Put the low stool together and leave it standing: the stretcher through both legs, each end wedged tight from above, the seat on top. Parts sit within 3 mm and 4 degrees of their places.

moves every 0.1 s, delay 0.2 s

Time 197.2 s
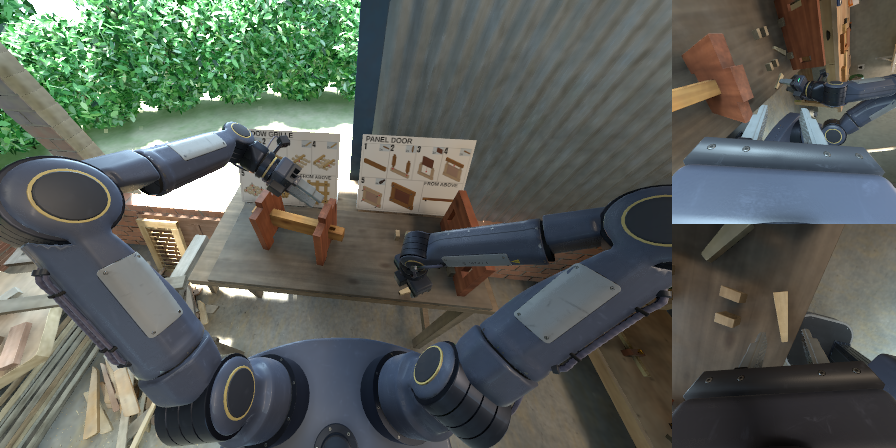C551 R557663316517598506534500406050e599553285 L490605349577559478546423455046e422546290

hold
R500505499
R501510500
R502516501
R503518501500501499500
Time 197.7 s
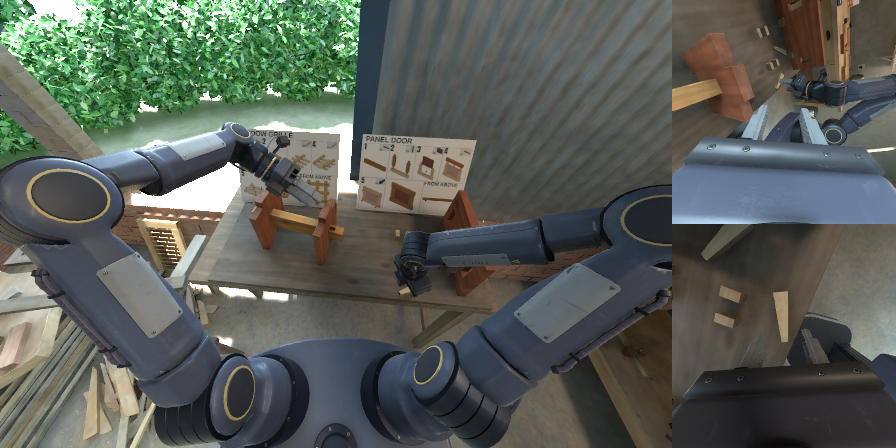C551 R557664316517598507534500406050e599554287 L490605349577559478546423455046e422546290

R503517500
R502513500500500500460
R501508499500500500460
R501504499500500500460
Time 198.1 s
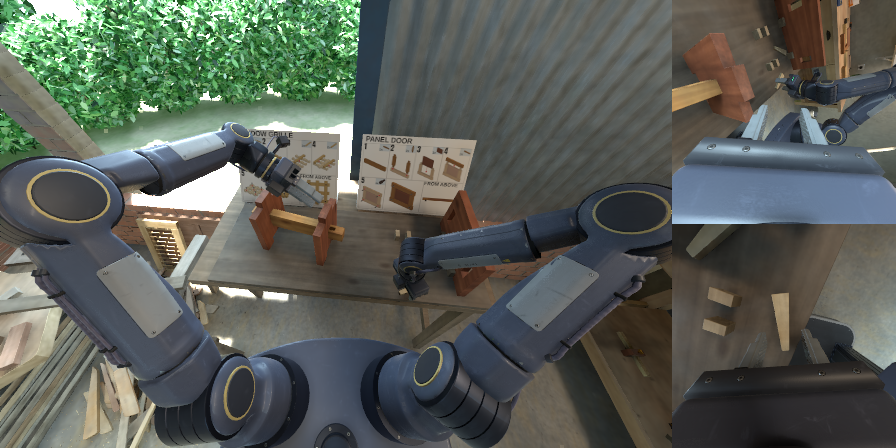C551 R558672316518598506533500406050e600559293 L490605349577559478546423455046e422546290

hold
hold
R500500500501500500465
hold
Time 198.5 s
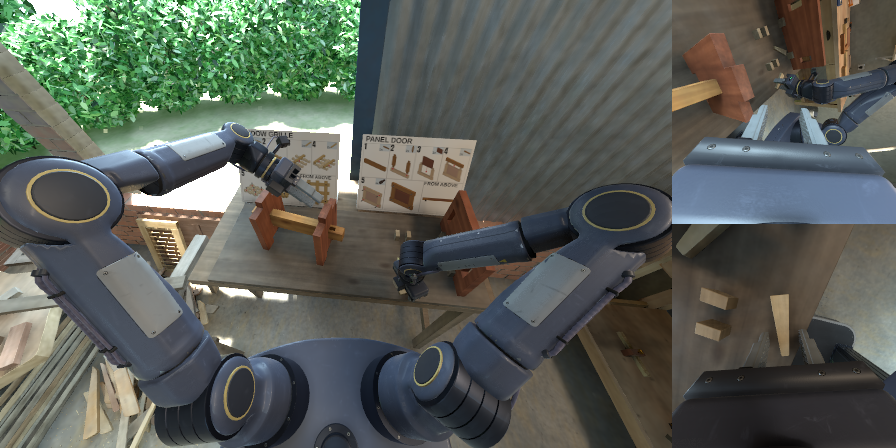C551 R559673316518598506533500406021e600560294 L490605349577559478546423455046e422546290

hold
hold
hold
hold
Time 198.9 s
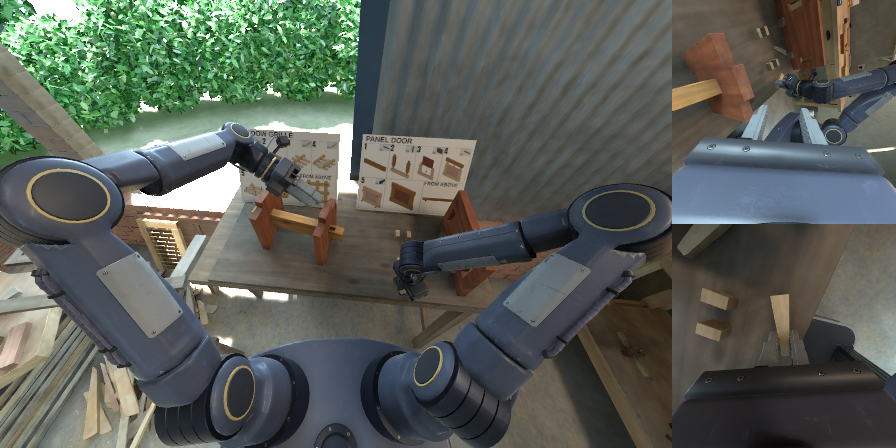C551 R559673317518598506533500406016e600560294 L490605349577559478546423455046e422546290

hold
R499493499e502498496
R499485500
R497473502501498498500
R494464505503495496500
R488456511506491494500
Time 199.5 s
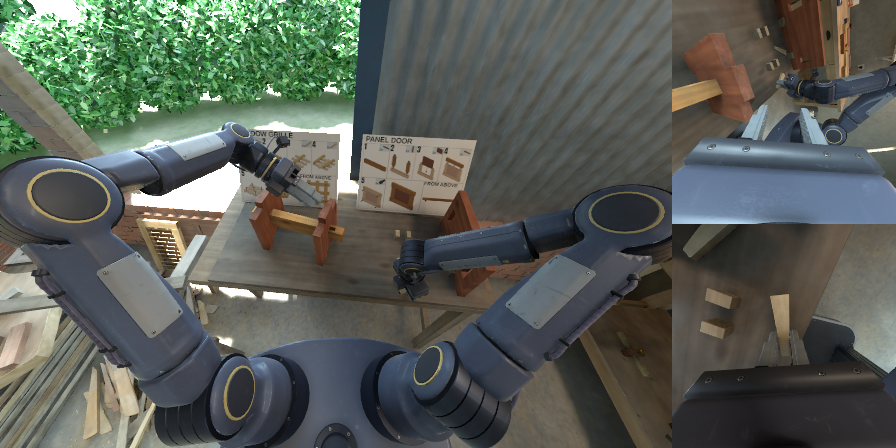C551 R558667317518598507534500406016e600557290 L490605349577559478546423455046e421546290

R485454515507488492500
R481457517508485492500e485485488
R480462516508484493500e489490492
R480467515508482494500
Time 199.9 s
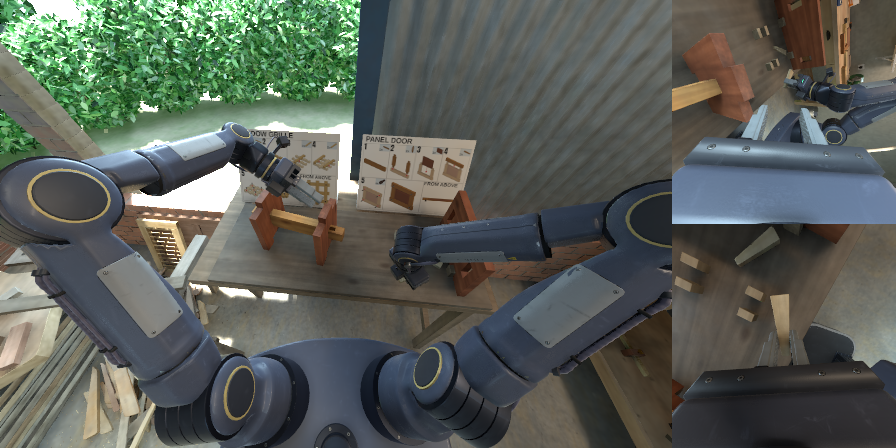C551 R553651322525595518546504412016e593547282 L490605349577559478546423455046e422546290

R480471514507482495500
R480476513506481495500
R479478512506480496500
R479481511506481498500
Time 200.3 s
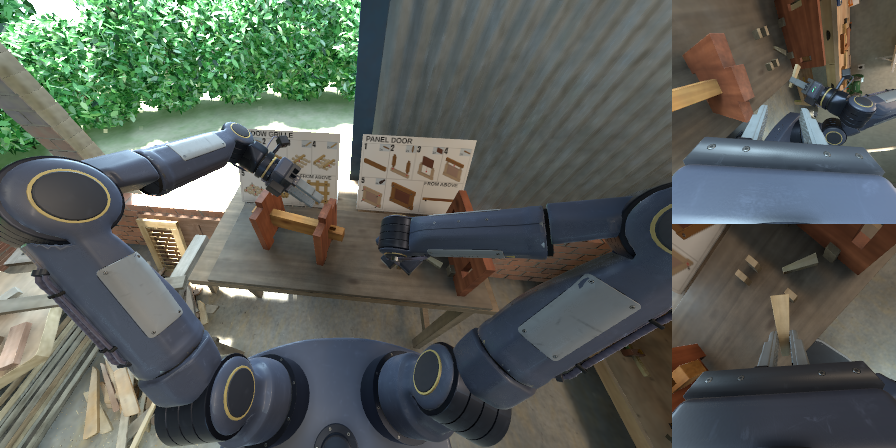C551 R544637329526590536571508430016e589543280 L490604349577559478546423455046e422546290

R479482510506481498500
R479484509506480498500
R479487508506480499500e502500496
R480488508506480500500
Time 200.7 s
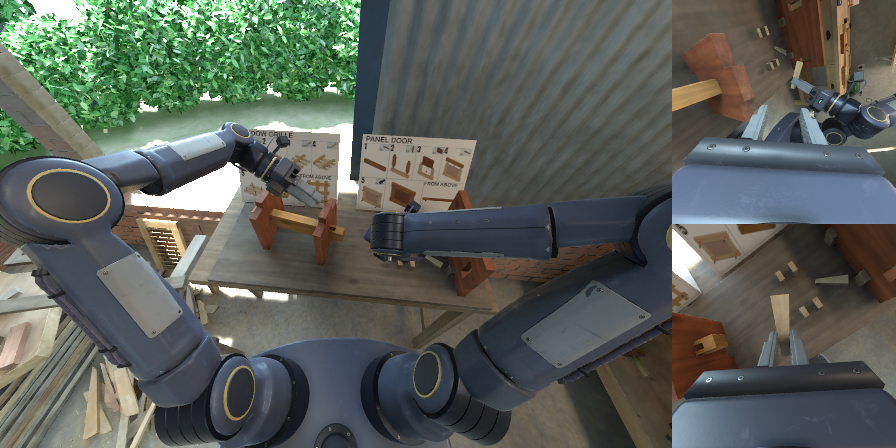C551 R536630333519586548586510449016e588542277 L490605349577559478546423455046e422546290

R480489507505480500500
R479489506505480500500
R479490505506481500500
R479491504506480500500
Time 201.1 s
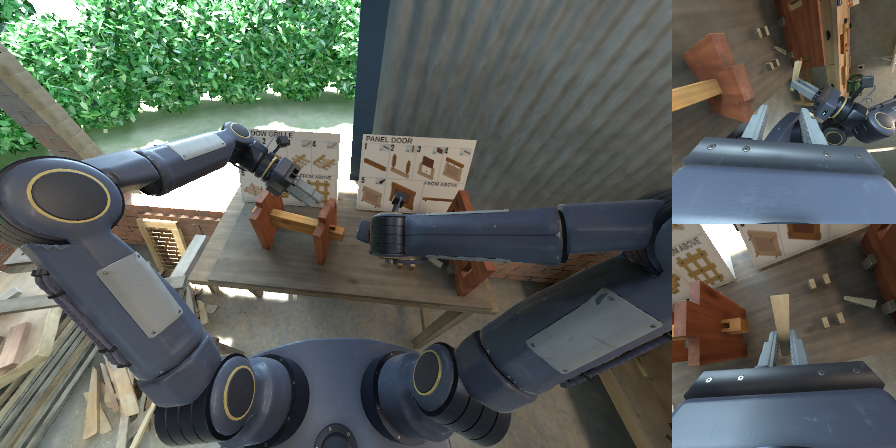C551 R527625337502581558597512480016e589541275 L490604349577559478546423455046e422546290

R480492503506480501500
R481493503506480501500e507502497
R480493503506480502500
R480494502506481502500
